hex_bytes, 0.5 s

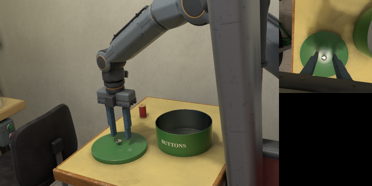R -116 575 1076, 1 100 0, 87 -1 -49, 50. Camera 629, -3 37 93, 100 9 0

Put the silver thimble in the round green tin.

D1E96D7558008008009BF
